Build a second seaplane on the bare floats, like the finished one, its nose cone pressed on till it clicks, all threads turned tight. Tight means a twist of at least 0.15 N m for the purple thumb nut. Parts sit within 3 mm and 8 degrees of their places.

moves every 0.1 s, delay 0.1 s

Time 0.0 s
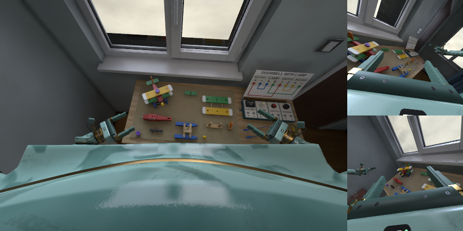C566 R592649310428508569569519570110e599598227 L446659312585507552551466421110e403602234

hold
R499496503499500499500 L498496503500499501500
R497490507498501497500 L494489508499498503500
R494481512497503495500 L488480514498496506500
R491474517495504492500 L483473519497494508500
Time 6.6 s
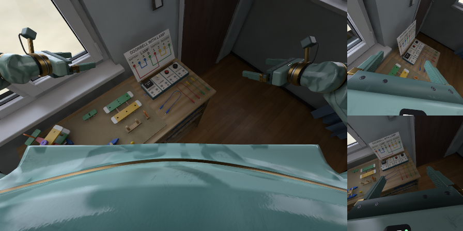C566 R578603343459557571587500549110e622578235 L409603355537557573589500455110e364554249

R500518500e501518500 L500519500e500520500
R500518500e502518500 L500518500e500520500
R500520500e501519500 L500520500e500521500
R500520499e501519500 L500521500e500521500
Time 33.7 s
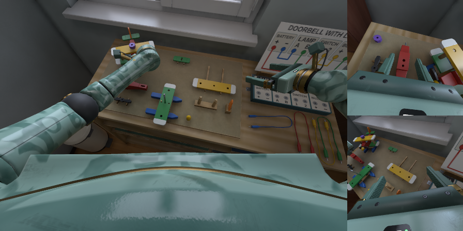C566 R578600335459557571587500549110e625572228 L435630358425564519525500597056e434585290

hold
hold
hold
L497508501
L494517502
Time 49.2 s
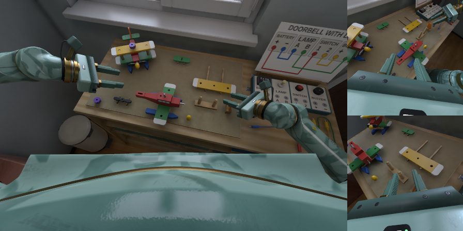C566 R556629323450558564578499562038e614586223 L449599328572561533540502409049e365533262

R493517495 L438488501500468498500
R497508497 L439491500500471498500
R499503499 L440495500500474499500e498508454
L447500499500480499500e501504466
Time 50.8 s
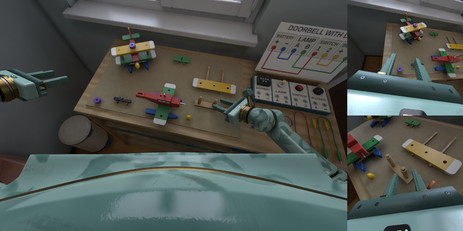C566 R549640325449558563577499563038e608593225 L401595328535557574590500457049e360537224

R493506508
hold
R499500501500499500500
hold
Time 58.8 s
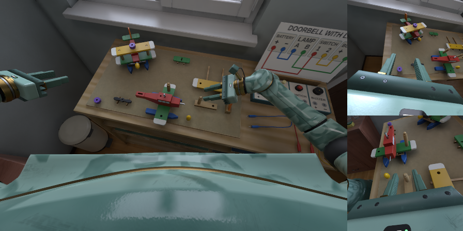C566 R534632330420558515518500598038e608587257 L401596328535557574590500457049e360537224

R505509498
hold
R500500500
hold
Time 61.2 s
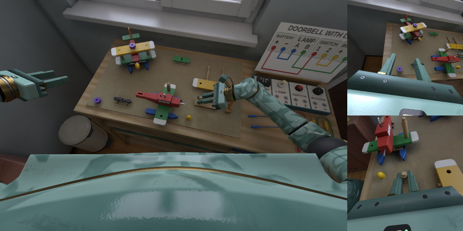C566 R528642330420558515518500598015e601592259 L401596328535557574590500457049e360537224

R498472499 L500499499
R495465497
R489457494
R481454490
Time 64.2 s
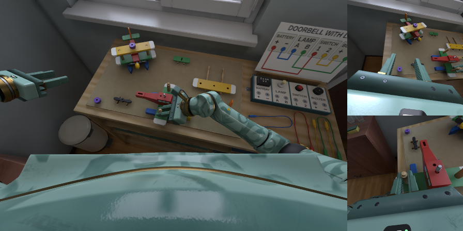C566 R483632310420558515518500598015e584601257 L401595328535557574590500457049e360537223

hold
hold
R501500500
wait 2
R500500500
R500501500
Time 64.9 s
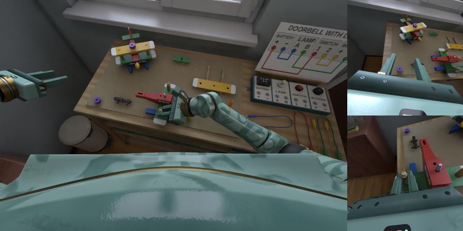C566 R483633310420558515518500598015e584601257 L401595328535557574590500457049e360537223

R500502500
R500502499500500501515
hold
hold
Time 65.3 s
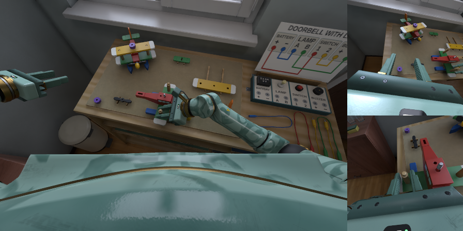C566 R483634310419557515518500598030e584602257 L401595328535557574590500457049e360537223

hold
R501499500
R507494499
R513488498
R517479496
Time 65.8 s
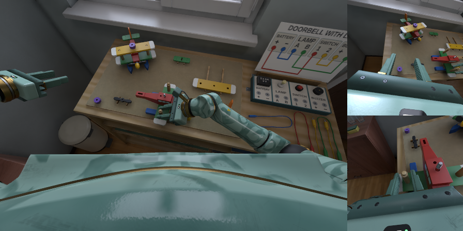C566 R484633310419557515518500598030e585601256 L401596328535557574590500457049e360537223

R516471496
R510464498
R503463499e504494509
R499470499
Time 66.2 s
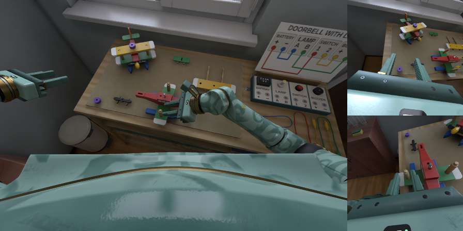C566 R490621308419557515518500598030e592598257 L401595328535557574590500457049e360537224

R499478500
R500488500500500500500
hold
hold
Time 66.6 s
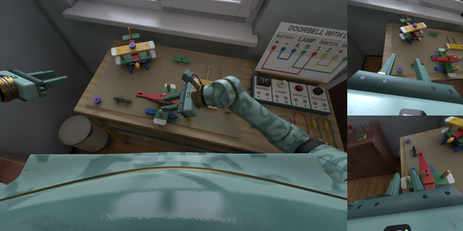C566 R490612308419557515518500598030e592597260 L401596328535557574590500457049e360537224

hold
hold
Re505495506
Re514484517
Re519475525
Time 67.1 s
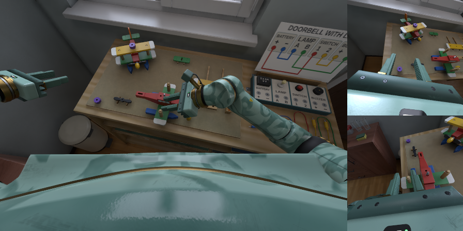C566 R490612308419557515518500598030e593596261 L401595328535557574590500457049e360537224

Re519471527
Re516470526
Re513469526
Re509469524
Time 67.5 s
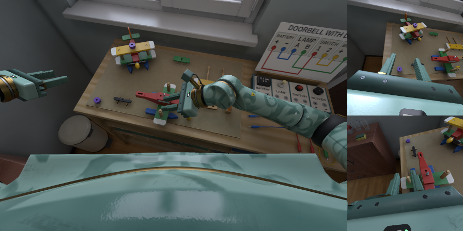C566 R490611308419557515519500598030e600584272 L401595328535557574590500457049e360537223

Re506469523
Re504469523
Re502470522
Re500478516
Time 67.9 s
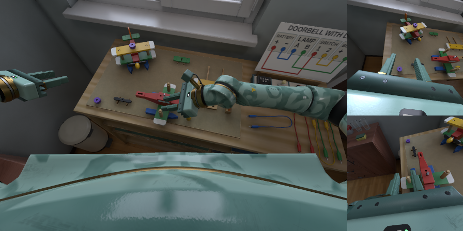C566 R490611308419557515518500598030e604571282 L401595328535557574590500457049e360537224

hold
hold
hold
hold
R507503504
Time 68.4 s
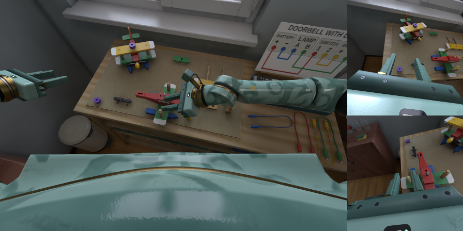C566 R490611308419557515518500598030e604566286 L401595328535557574590500457049e360537223

R514507508500500499503
R523511514
R529513518500500499514
R537514523500501499500
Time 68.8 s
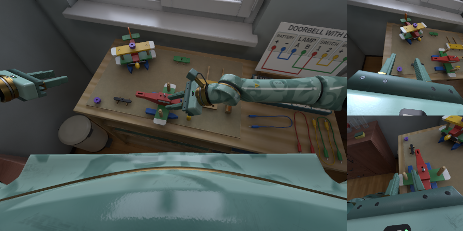C566 R495614311420558515518500598033e607562285 L401595328535557574590500457049e360537223

R541514527500502498520e513477498
R545513530499502498500e515492488
R547512530499501498510
R549512529499501498500
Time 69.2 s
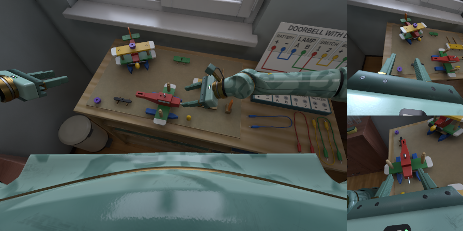C566 R512620323422560517520500598067e613555283 L401596328535557574590500457049e360537223

R549512531500501498500
R548512531500501498500
R548513531500501498500
R547515530500501498500
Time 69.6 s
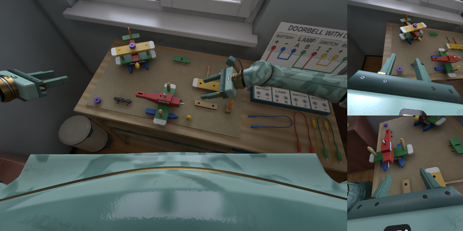C566 R533626335423562517522500598077e617559276 L401596328535557574590500457049e360537224

R546516529500501498500
R540517525
R533516521501501498500
R524513516
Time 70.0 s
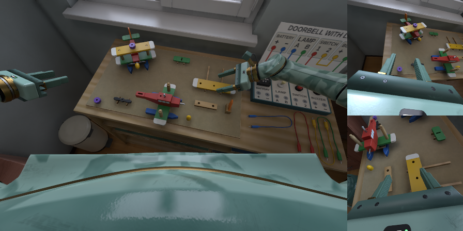C566 R553632347425563517523500597077e614563277 L401596328535557574590500457049e360537223

R517509511
R509506506
hold
hold
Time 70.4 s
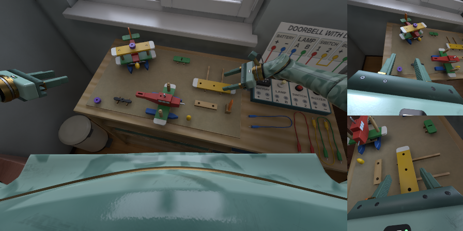C566 R560637352426564518524500597077e610565280 L401596328535557574590500457049e360537223

hold
hold
R498507500
R495514501
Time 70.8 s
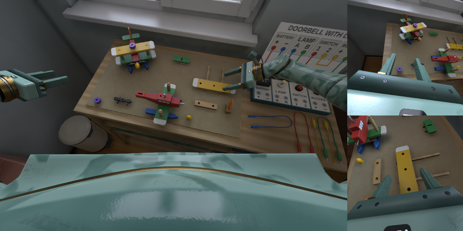C566 R561637352426565519524499597077e610565280 L401596328535557574590500457049e360537224

R493519502
R492521502
R493517501
R495511500
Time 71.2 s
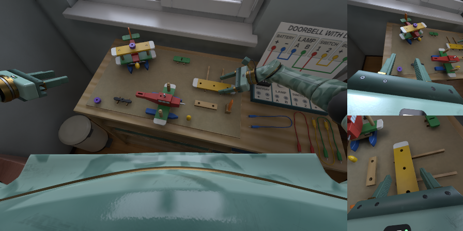C566 R558645353426565518523500597077e604570282 L401596328535557574590500457049e360537223

R497506500
hold
hold
R501500500500500500460
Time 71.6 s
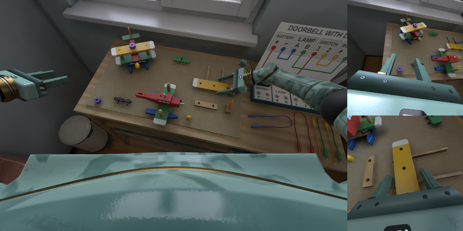C566 R556648353426565518524499597077e602572283 L401596328535557574590500457049e360537223

R501500500499500500460
R500500499500500500460
R500499499500500500490
R500499500500500500490
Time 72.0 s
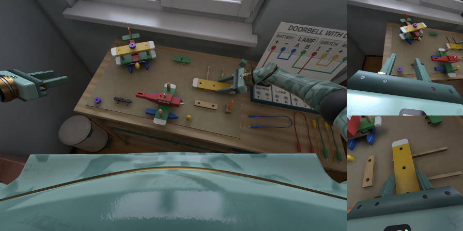C566 R557648353426565518524500597055e601572283 L401596328535557574590500457049e360537223

R500499500500500500490
hold
hold
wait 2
R499491500500501500500
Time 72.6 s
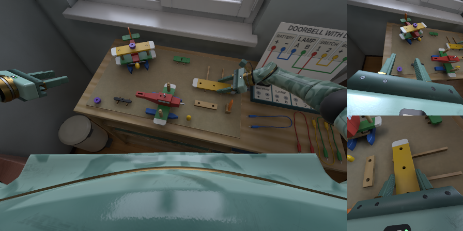C566 R557648353426565518524500597055e602572283 L401596328535557574590500457049e360537223

R497481499499502501500
R495469497498504503500
R490461495498507506500
R479456491497511508500e528481484
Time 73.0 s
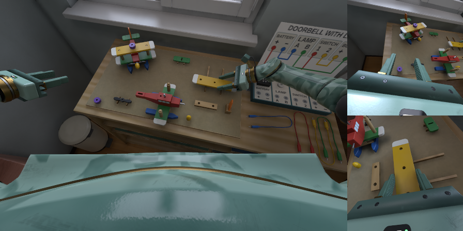C566 R555638352425563521528502596055e607568280 L401596328535557574590500457049e360537223

R468458486497514511500e525484483
R457469481498515513500
R449481478498516513500
R445488477499518512500
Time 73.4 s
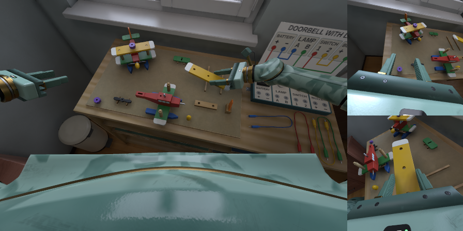C566 R540623347422552535547511588055e617562273 L401595328535557574590500457049e360537223

R445489477499519511500
R452489479499520508500e483475535
R462492483498521502500e475480537
R469497485497522497500e469498530
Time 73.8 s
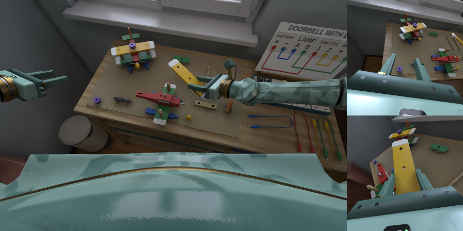C566 R518619338429543556568520571055e614557280 L401595328535557574590500457049e360537223

R469498485496526494500e461516525
R468498484495530491500
R467498482495531489500
R467497482495531490500
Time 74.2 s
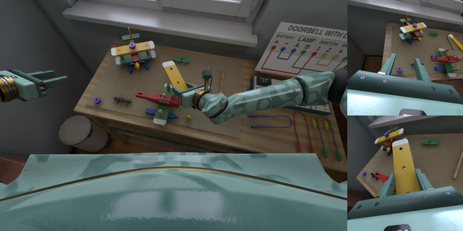C566 R506618332455551573589517543055e598562292 L401595328535557574590500457049e360537224

R469497483495531491500
R474498483496529492500
R480501486496525494500
R486504490496521495500
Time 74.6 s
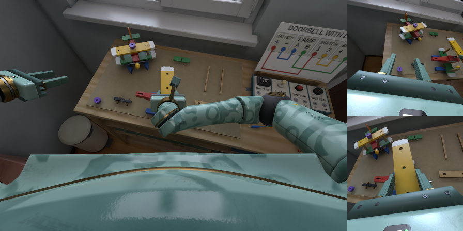C566 R492617324500562579600504497055e567585289 L401596328535557574590500457049e360537223

R493505494497515497500
R497504496499510498500
R499502498
R500501499500502500500
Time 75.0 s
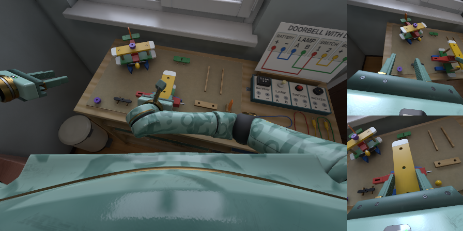C566 R489619321518564575597499477055e551594278 L401596328535557574590500457049e360537223

hold
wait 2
R500500500
R500501500
R500503500
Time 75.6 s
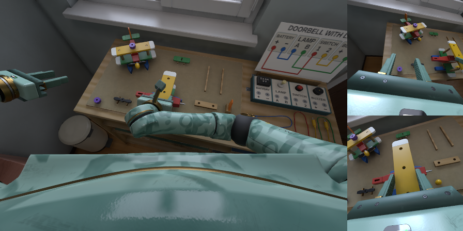C566 R489620321519564574597499476055e550594278 L401596328535557574590500457049e360537223

R500504500499500500500
R500503500
R499502500
R499502499
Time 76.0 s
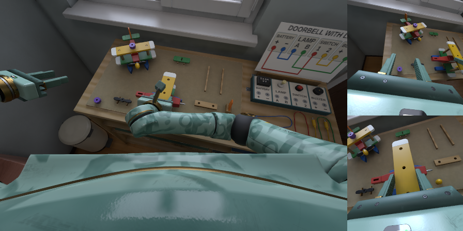C566 R488621322519565574597499476055e550594278 L401596328535557574590500457049e360537223

R500501499
hold
R501500500
R501500500
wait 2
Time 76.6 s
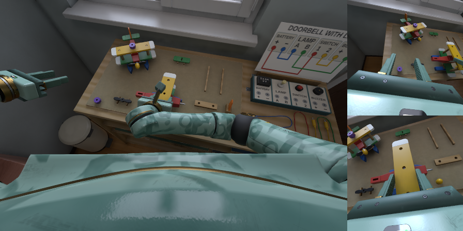C566 R488622322519565574597499476055e550594278 L401596328535557574590500457049e360537224

R500500500
hold
R500500500
hold
R500500499
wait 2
R500500500
R500501500
R501503500
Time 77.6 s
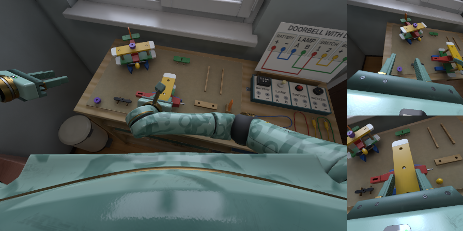C566 R488622321519565574597499476055e550594278 L401596328535557574590500457049e360537223

R501504500
R500504500
R500503500
R500502500
